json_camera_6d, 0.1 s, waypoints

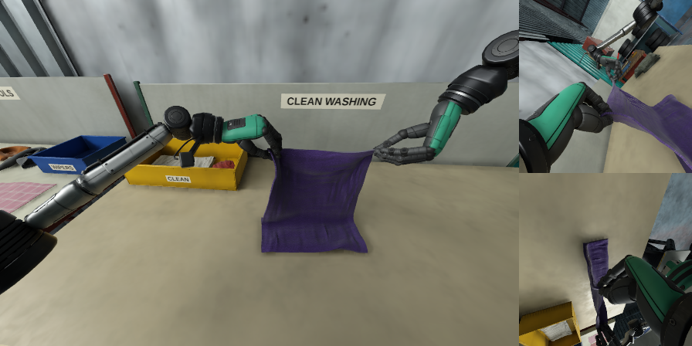R 291 -52 415, -73 18 66, 17 98 -8, 0, tips 14 41 124, 23 50 126, 3 50 126, -13 47 122, -28 49 110. L 37 -47 429, 63 47 61, -77 45 45, 0, tips 14 -36 125, 19 -53 126, 4 -50 126, -13 -47 122, -28 -49 110. Base. Head 6 24. Camera 1267, -2 -83 -56
{"right": {"position": [0.291, -0.052, 0.415], "rotation": [0.658, -0.058, 0.751, 0.173, 0.982, -0.076], "gripper": 0.000, "thumb": [0.014, 0.041, 0.124], "index": [0.023, 0.050, 0.126], "middle": [0.003, 0.050, 0.126], "ring": [-0.013, 0.047, 0.122], "little": [-0.028, 0.049, 0.110]}, "left": {"position": [0.037, -0.047, 0.429], "rotation": [0.060, 0.760, -0.647, -0.771, 0.447, 0.454], "gripper": 0.000, "thumb": [0.014, -0.036, 0.125], "index": [0.019, -0.053, 0.126], "middle": [0.004, -0.050, 0.126], "ring": [-0.013, -0.047, 0.122], "little": [-0.028, -0.049, 0.110]}, "base": [0.000, 0.000, 0.000], "head": [0.098, 0.421]}

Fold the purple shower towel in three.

{"right": {"position": [0.292, -0.036, 0.441], "rotation": [0.685, -0.031, 0.728, 0.159, 0.981, -0.108], "gripper": 0.000, "thumb": [0.017, 0.062, 0.116], "index": [0.020, 0.037, 0.120], "middle": [0.004, 0.045, 0.123], "ring": [-0.013, 0.047, 0.122], "little": [-0.027, 0.050, 0.110]}, "left": {"position": [0.039, -0.031, 0.456], "rotation": [0.103, 0.730, -0.675, -0.790, 0.473, 0.390], "gripper": 0.000, "thumb": [0.017, -0.060, 0.115], "index": [0.019, -0.038, 0.120], "middle": [0.004, -0.043, 0.122], "ring": [-0.012, -0.047, 0.122], "little": [-0.028, -0.049, 0.110]}, "base": [0.000, -0.001, 0.000], "head": [0.096, 0.426]}
